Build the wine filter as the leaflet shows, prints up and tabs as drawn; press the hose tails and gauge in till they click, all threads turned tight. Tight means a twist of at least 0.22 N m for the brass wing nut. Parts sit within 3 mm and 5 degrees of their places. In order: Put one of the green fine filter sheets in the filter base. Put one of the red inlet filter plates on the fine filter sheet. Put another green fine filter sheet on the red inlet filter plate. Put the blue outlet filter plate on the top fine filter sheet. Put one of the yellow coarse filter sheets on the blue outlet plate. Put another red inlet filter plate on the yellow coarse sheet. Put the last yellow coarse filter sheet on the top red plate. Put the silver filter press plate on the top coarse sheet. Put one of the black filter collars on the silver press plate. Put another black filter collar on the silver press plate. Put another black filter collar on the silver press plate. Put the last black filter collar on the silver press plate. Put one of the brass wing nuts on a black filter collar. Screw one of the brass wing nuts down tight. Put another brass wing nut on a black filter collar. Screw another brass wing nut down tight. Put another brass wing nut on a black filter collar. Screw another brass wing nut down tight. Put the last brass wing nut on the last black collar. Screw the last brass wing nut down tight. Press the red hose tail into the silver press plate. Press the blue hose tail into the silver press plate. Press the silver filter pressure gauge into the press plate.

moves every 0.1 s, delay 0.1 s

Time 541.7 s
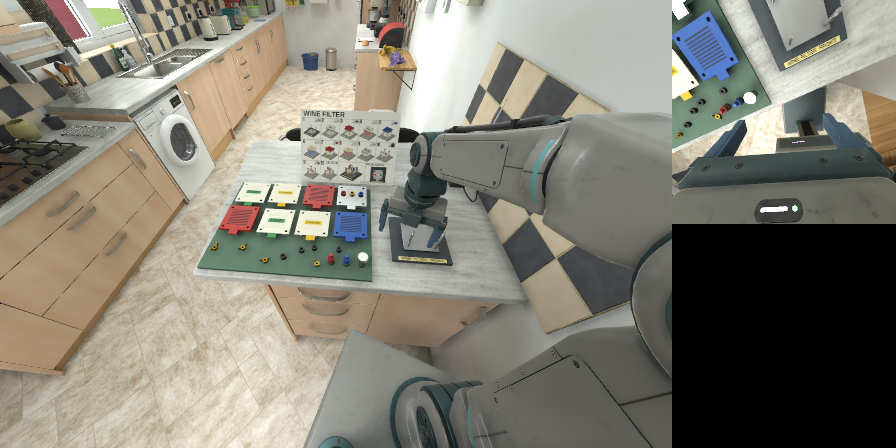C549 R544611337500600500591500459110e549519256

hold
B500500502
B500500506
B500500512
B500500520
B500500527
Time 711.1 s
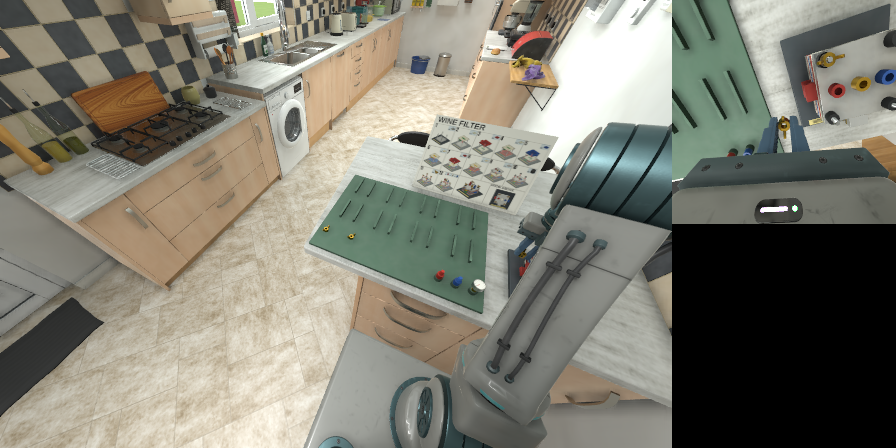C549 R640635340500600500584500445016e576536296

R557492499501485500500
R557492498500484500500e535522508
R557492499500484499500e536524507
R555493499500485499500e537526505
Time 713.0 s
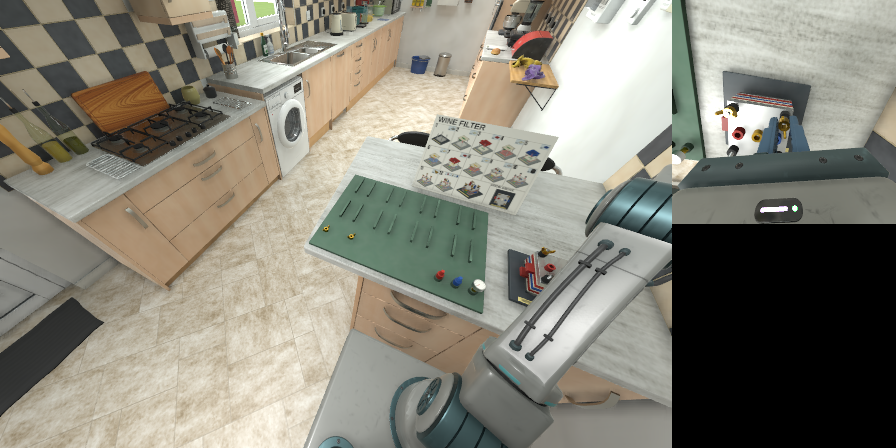C549 R680634338500600501598500481016e603554299

R500503495499500500500
R500504496
R500505498
R500505499
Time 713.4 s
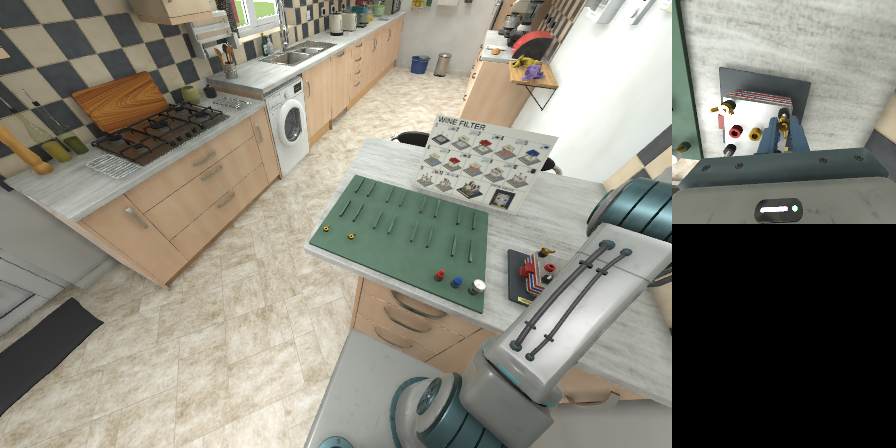C549 R680636336500600500598500481016e603554299

R500505499
R500505499
R500506500
R500506500
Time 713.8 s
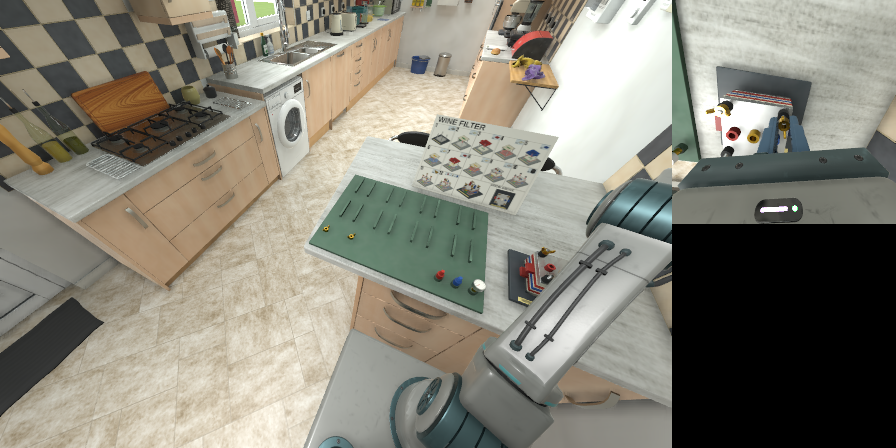C549 R680638336500600500598500481016e604555300

R500506500
R500504500
hold
hold
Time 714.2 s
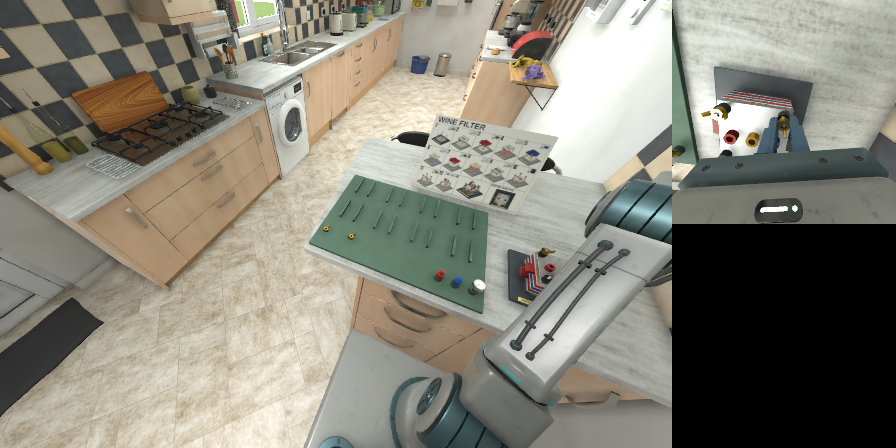C549 R680640336500600500598500481016e604555300

R500500500500520500500
R500500500500539500500
R500500500500550500500
R500500500500550499500
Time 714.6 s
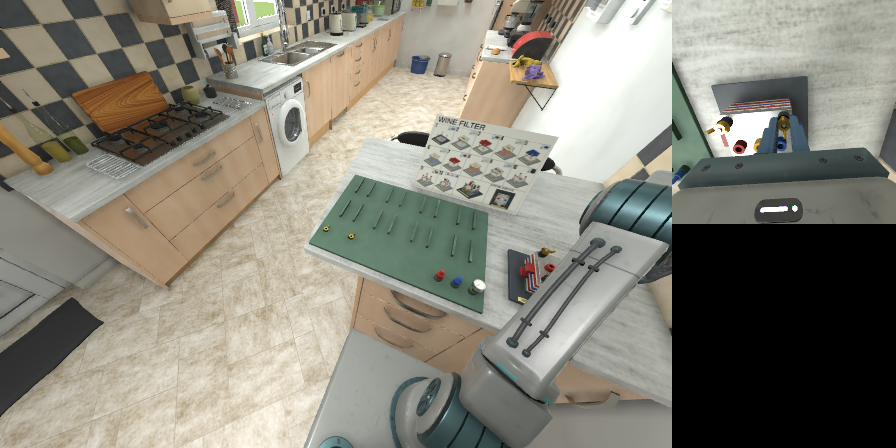C549 R680640336500600500581500442016e603556302

R499500500500550499500
R499500500500547500519
R499499500500531500500
hold
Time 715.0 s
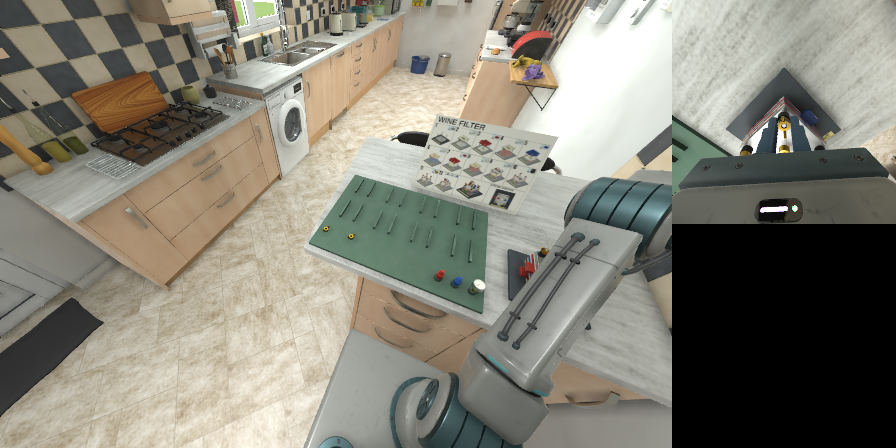C549 R680640336500600500534500406035e601558305

R500500500
hold
hold
hold
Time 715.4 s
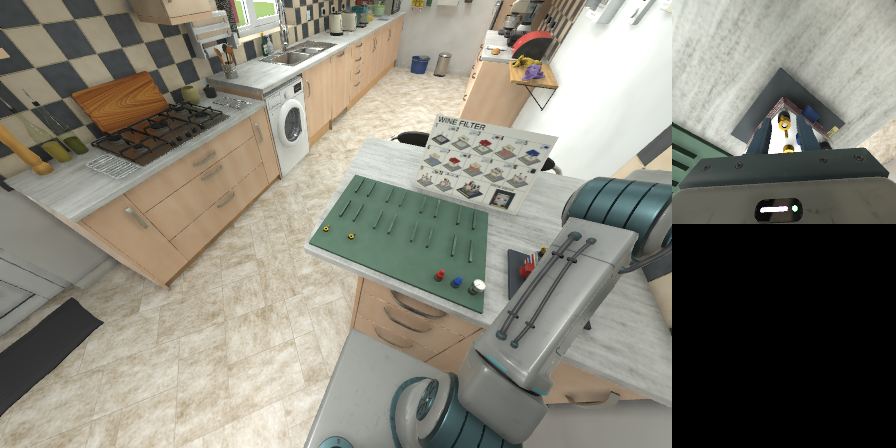C549 R680640336500600500532500405035e601558306

R501497497
R503495496
R509496498500497500500
R514499501500494500500
R517501499500492501500
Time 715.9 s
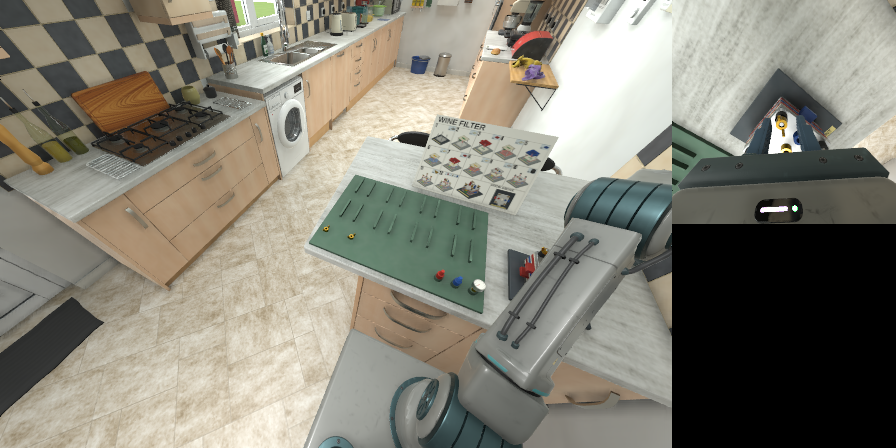C549 R682638335500600500535500406035e603559305

R515500494500492500500
R512500488500492500500
R508500486500492500500
R503500484500492500500
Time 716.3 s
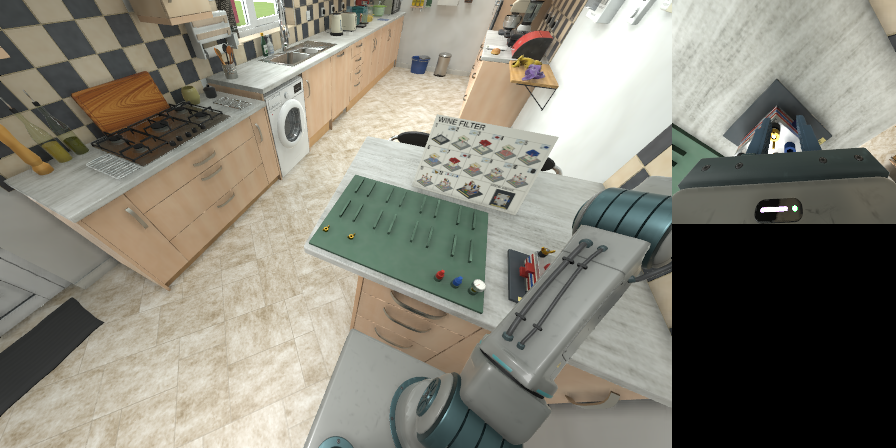C549 R687639333500600500545500411035e608561302

R496500485500492500500e494490497
R489500488500492500500
R486500491500492500500
R485500492500492500500
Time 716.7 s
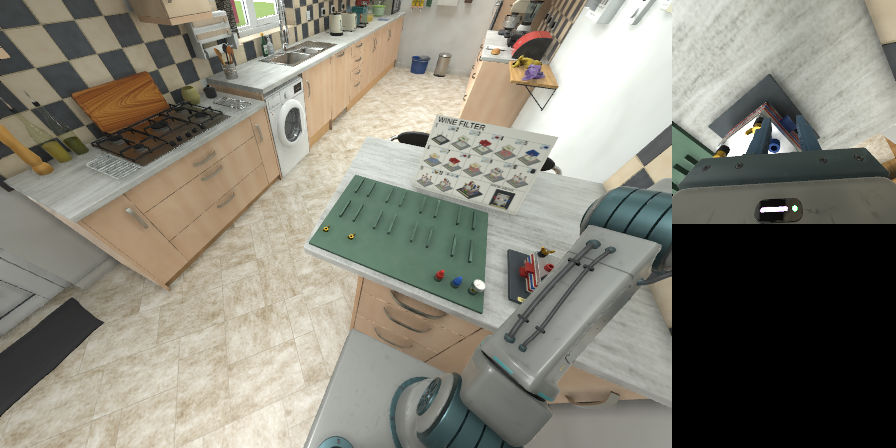C549 R686639328500600500555500416035e605557301

R484499495500491500500
R486499504500491500500
R487500511500492500500
R491500516500492500500
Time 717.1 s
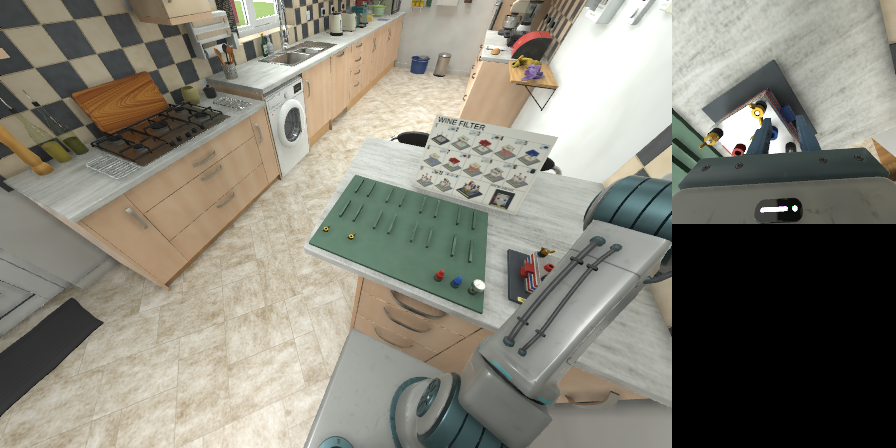C549 R680639327500600500564500423034e601553300

R494500518500492501500
R502500518500491501500
R509501516500492500500
R513501515500492500500
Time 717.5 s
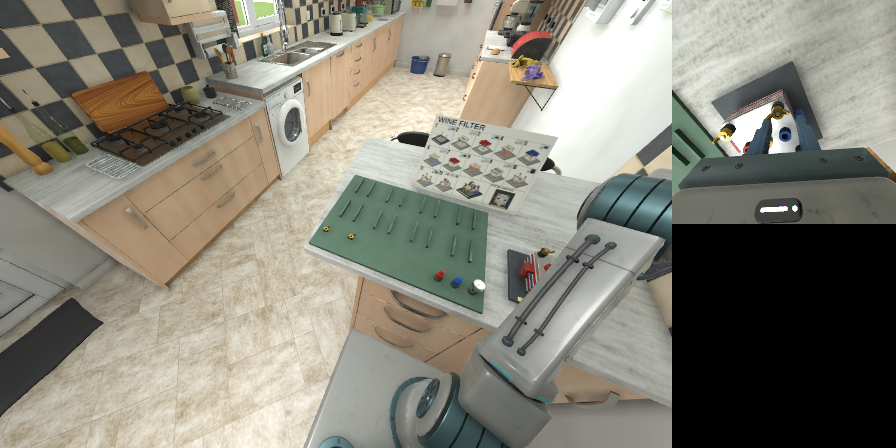C549 R679639333500600500573500431034e602555302

R514500514500492500500
R516500509500492500500
R517500501500492500500
R518500495500492500500
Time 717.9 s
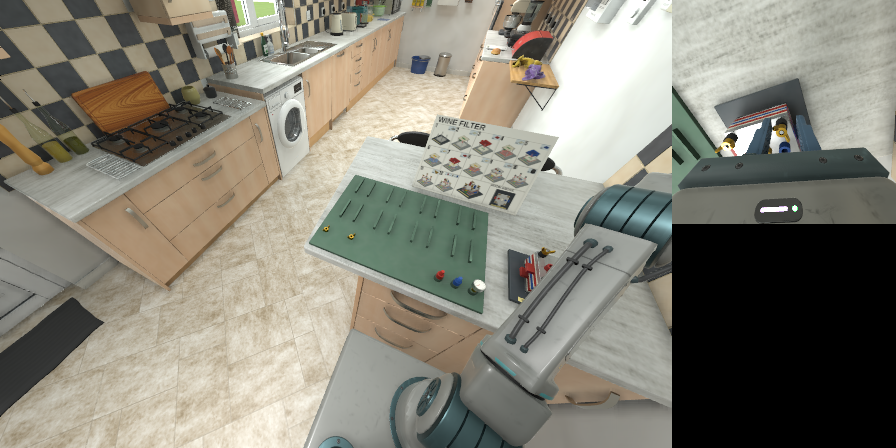C549 R685639338500600500580500440035e608562303

R515501490500492500500
R510501487501492499500
R503500484500492499500
R497500484500492500500
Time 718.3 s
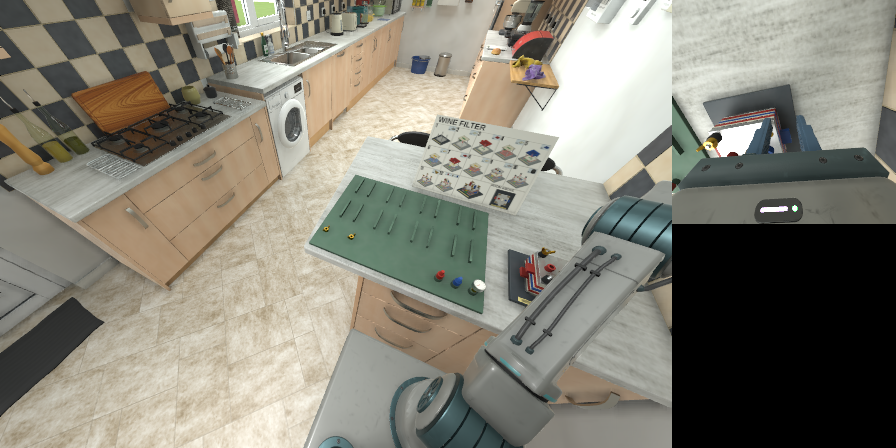C549 R690639334500600500586500449035e610562300

R493499485500492500500
R491499486500492500500
R488499488500492500500
R486500497500492500500
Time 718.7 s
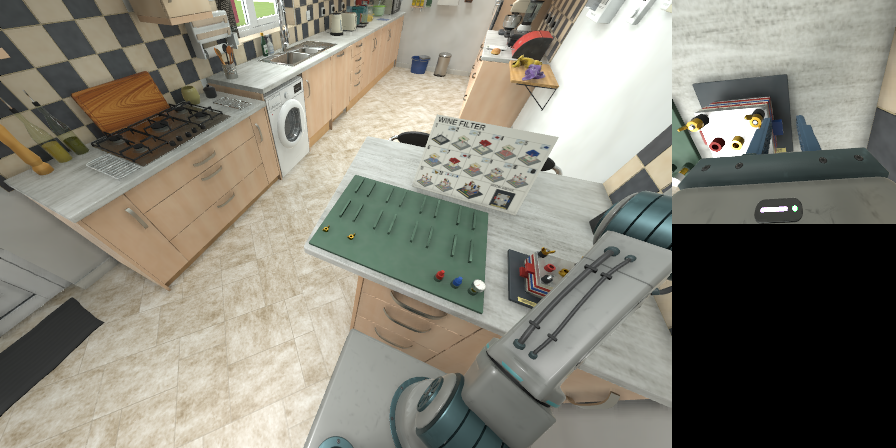C549 R687639329500600500591500459035e608557297

R484500504500492500500
R484500510499491500500
R487500513499491501500
R493500517500492501500
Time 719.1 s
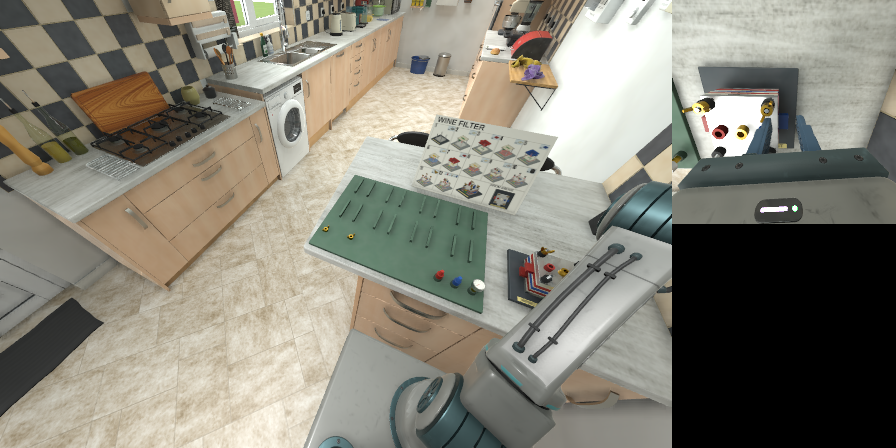C549 R681639330500600500595500470034e604554298

R500500519500492500500
R503501520500492500500
R505501521500492500500
R509501516501492500500
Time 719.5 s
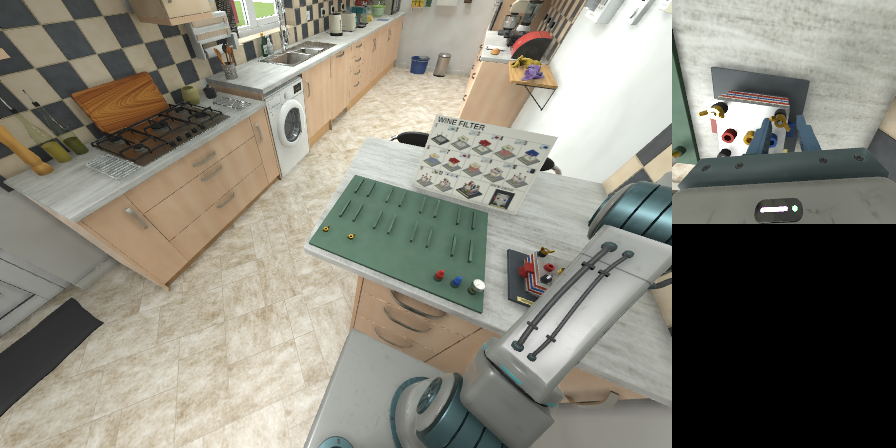C549 R681639337500600499598500481035e606558300

R513500510501492500500
R517500503500492500500
R518500499500492500500
R515500493500492500500
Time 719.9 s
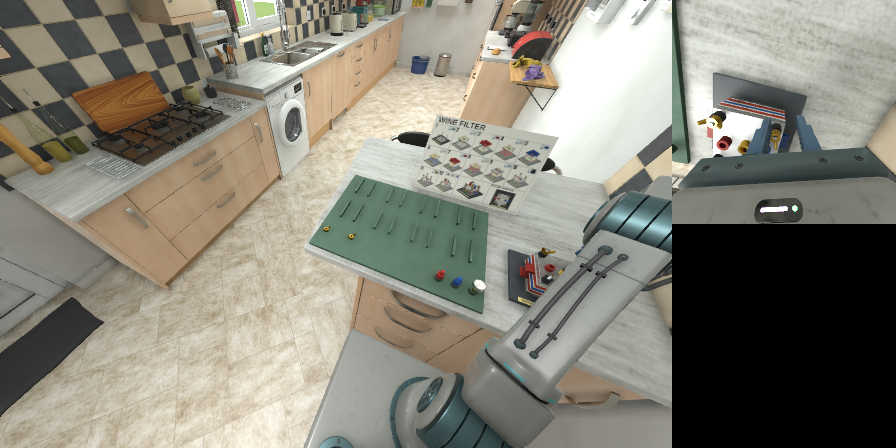C549 R686640341500600500600500492035e611564301

R510500487501492500500
R505500484500492499500
R502500483500492499500e497492495
R500500483500492500500
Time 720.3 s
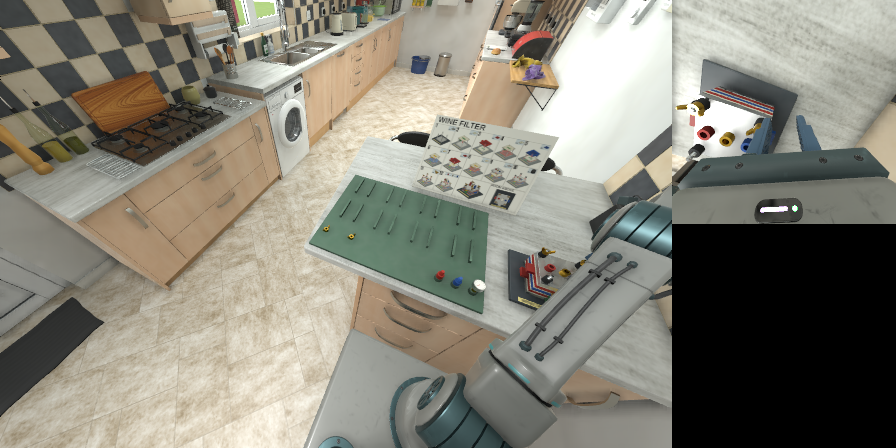C549 R690640337500600500600500504035e613563298

R496500483500492500500
R490499489500492500500
R484500495499492500500
R482499502499492500500
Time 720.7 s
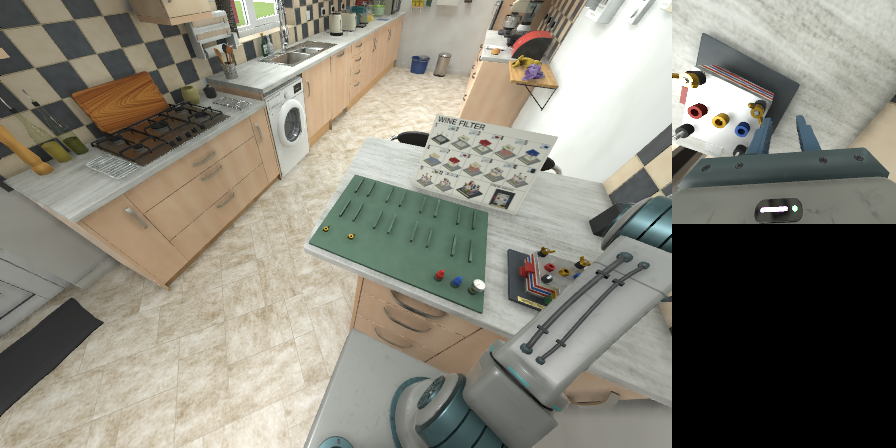C549 R687640331500600500599500515034e609557296

R482499506500492500500
R486500512500491501500
R490500517500491501500
R493501520500492501500
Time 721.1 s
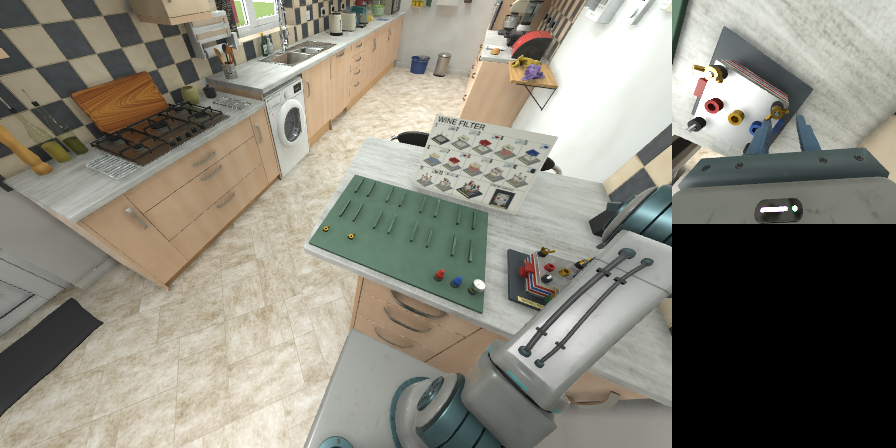C549 R682639334500600500596500526035e607555297

R495500520500492500500
R500500518500492500500
R506500515500492500500
R512501512500492500500
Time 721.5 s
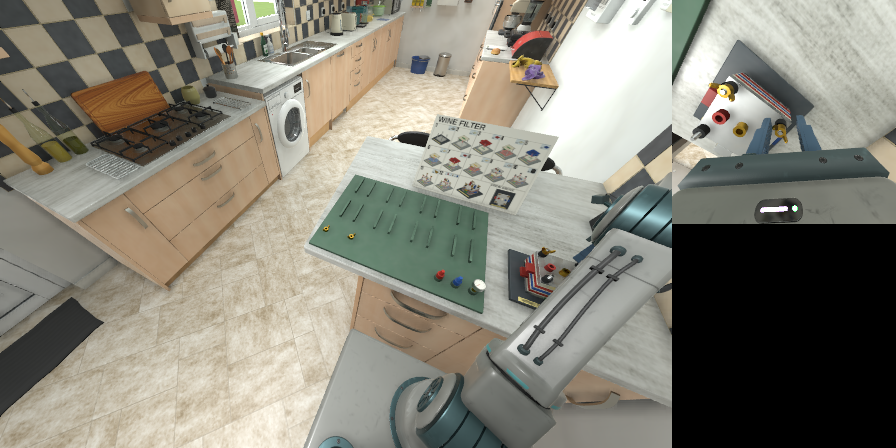C549 R681639341500600500593500537035e608559299

R516500508500492500500
R516500501501492500500
R515501494501492500500
R512500488500492499500
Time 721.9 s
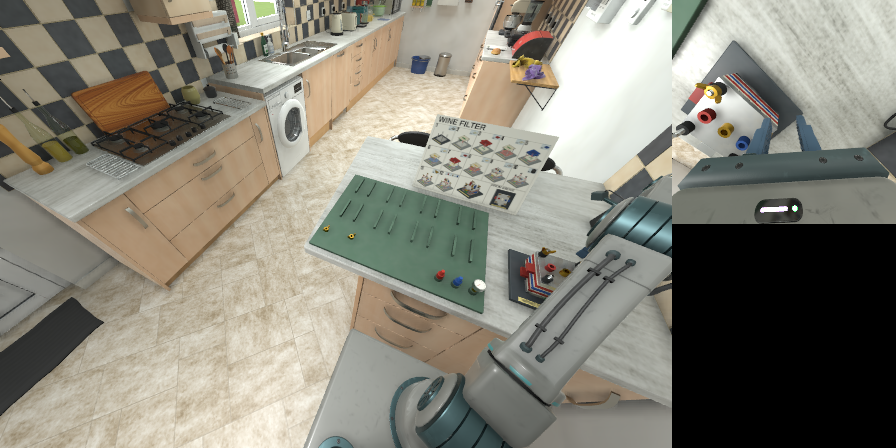C549 R686639343500600500588500547035e613564299

R510500485500492499500
R507500484500492500500
R504500483500492500500
R496500485500492500500
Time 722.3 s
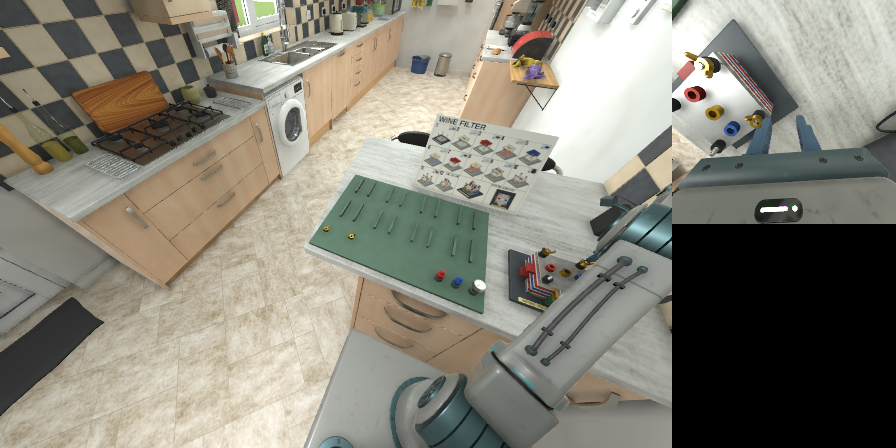C549 R689640338500600500582500557035e614563296

R489500489500492500500
R485500492500492500500
R483500496499492500500
R483500503500492500500
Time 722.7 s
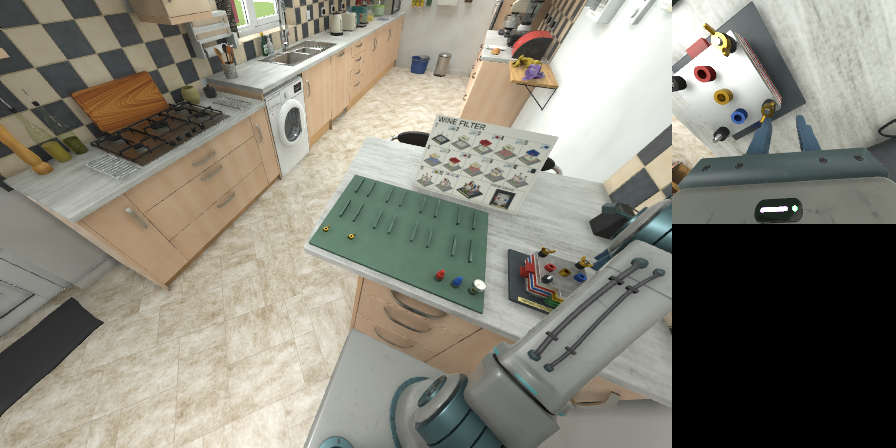C549 R686640334500600500576500565035e611557293

R484499509500492500503
R488501507
R492502502
R496503499500500501500
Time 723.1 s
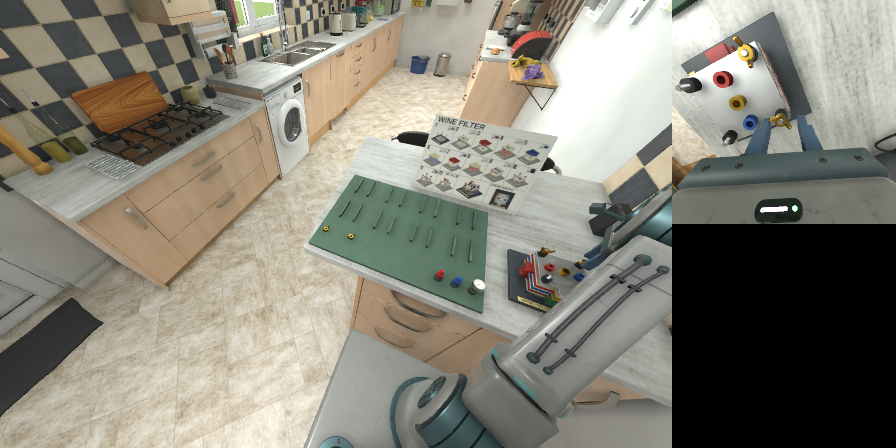C549 R680640336500600500570500572038e608554294

R499503499
hold
hold
R501500499
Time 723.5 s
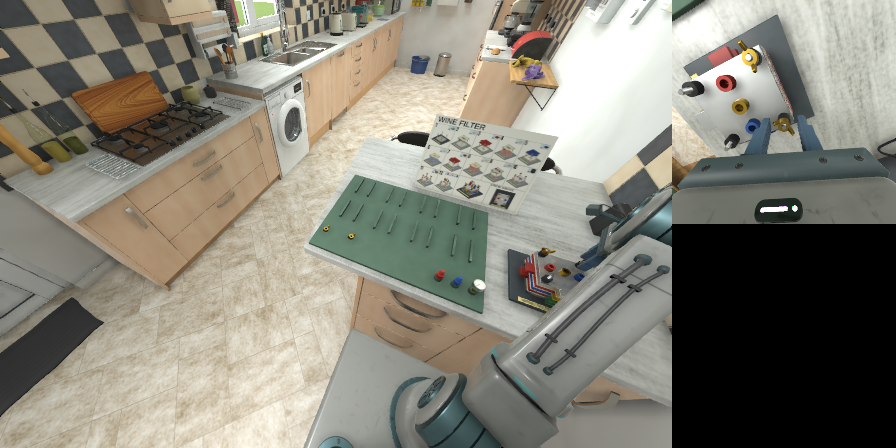C549 R680641336500600500570500572038e608554294

hold
hold
hold
R500499500500500500469
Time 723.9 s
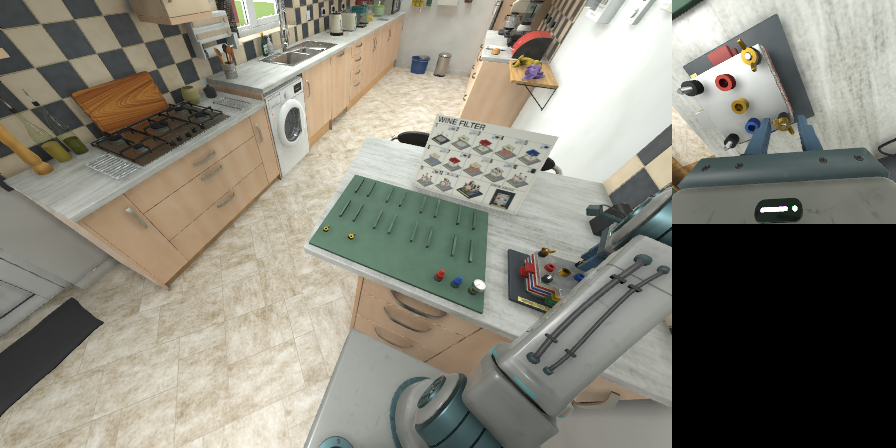C549 R680641336500600500570500572038e608554294

hold
hold
R500500500
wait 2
R500500500500521499500
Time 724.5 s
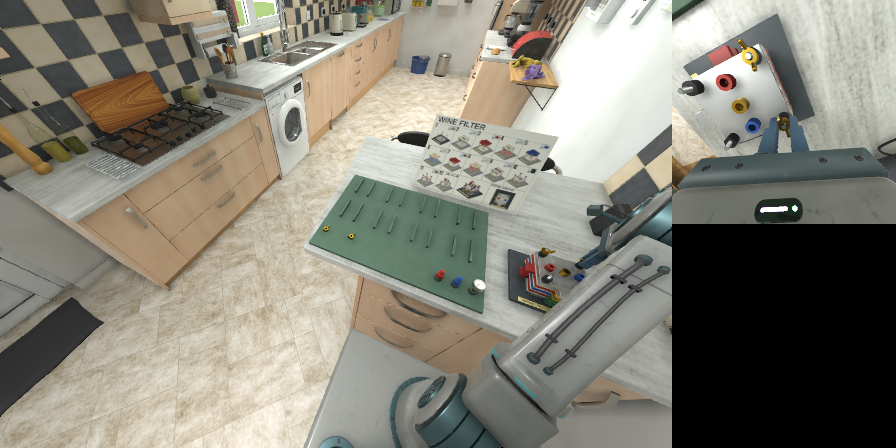C549 R680641336500600500570500572015e608554294

R500500500500543499500e492501512
R500500500500555500500
R500500500499555500500
R500500500499556500500
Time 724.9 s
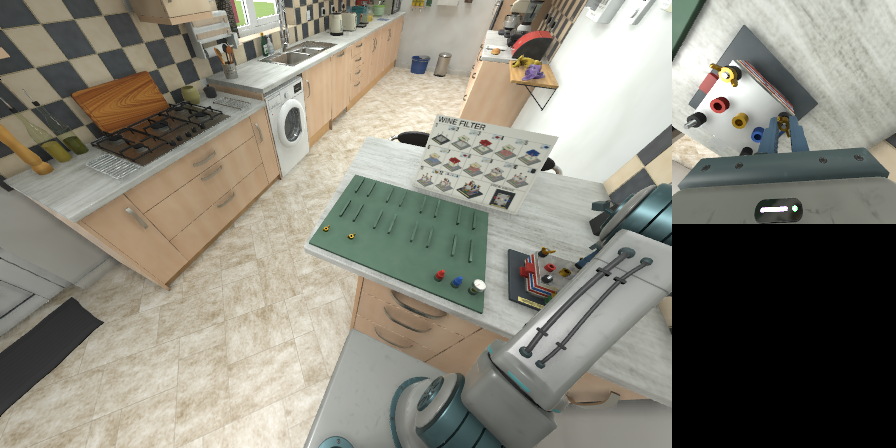C549 R680641336500600500597500523015e606555298

R500500500500556500500
R500499500500556500500
R500499500500555500500
R500499500500556500500
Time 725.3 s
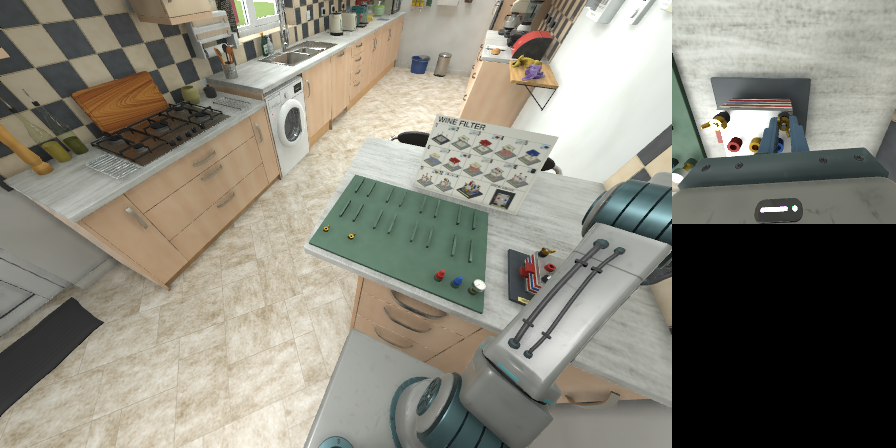C549 R680641336500600500586500449015e603556302

R500499500500556500500e492506515
R500499500500556500500
R500499500499556500500
R500499500499556500500
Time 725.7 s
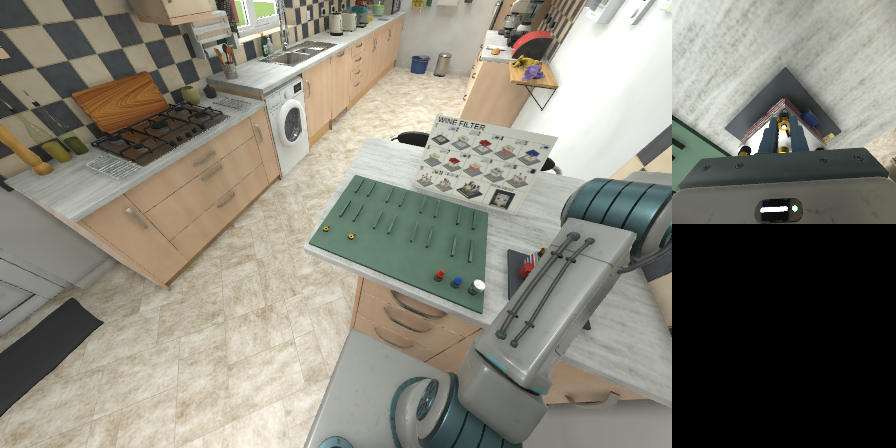C549 R680642336499600500527500404015e600559308

R500499500500556499500
R500499500500557499500
R500499500500555500500
R500498500500544500500
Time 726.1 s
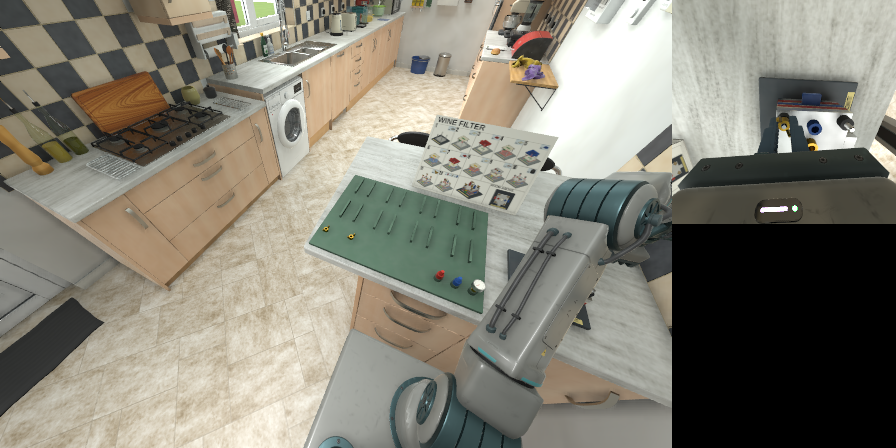C549 R680642336500600500452500412015e598562312

R500498500500531500500
R500498500500518500500
R500498500500510499500
R500498500500506499500e498502503
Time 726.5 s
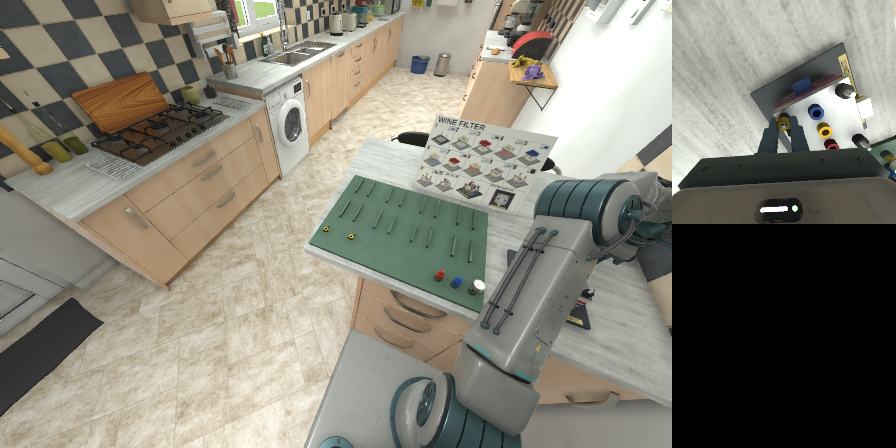C549 R680642336499600500424499436015e597563313

R500498500500505500500
R500498500500505500500
R500498500500505500500
R500498500500504500500
